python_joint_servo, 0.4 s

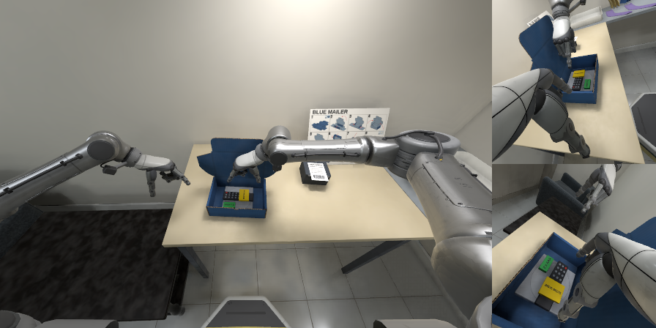R joints 70 45 -78 112 82 -42 -8, 561 10 140, 0 4 -100, 5 100 4, 74, tips 9 -10 133, 17 113 134, 7 47 80, -11 43 71. L joints 28 72 -27 123 101 -65 -14, 495 275 178, -23 -12 -96, -46 89 0, 74, tips 9 10 133, 17 -112 134, 6 -47 81, -11 -43 72. Torso joints 765. Base. Head 0 45. Camera 137 2 666, 70 0 -71, 0 -100 0
right.servo_j([1.225, 0.790, -1.364, 1.962, 1.439, -0.742, -0.148])
right.gripper.move(0.074)
right.move_thumb(0.009, -0.010, 0.133)
right.move_index(0.017, 0.113, 0.134)
right.move_middle(0.007, 0.047, 0.080)
right.move_ring(-0.011, 0.043, 0.071)
left.servo_j([0.481, 1.254, -0.470, 2.139, 1.764, -1.140, -0.238])
left.gripper.move(0.074)
left.move_thumb(0.009, 0.010, 0.133)
left.move_index(0.017, -0.112, 0.134)
left.move_middle(0.006, -0.047, 0.081)
left.move_ring(-0.011, -0.043, 0.072)
torso.move(0.765)
base.move(0.000, 0.000, 0.000)
head.move(0.000, 0.785)

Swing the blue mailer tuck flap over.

right.servo_j([1.217, 0.817, -1.356, 2.052, 1.228, -0.774, 0.176])
right.gripper.move(0.061)
right.move_thumb(0.011, 0.000, 0.134)
right.move_index(0.017, 0.105, 0.135)
left.servo_j([0.480, 1.229, -0.453, 2.083, 1.786, -1.095, -0.148])
left.gripper.move(0.060)
left.move_thumb(0.010, 0.001, 0.134)
left.move_index(0.016, -0.100, 0.136)
left.move_middle(0.006, -0.047, 0.080)
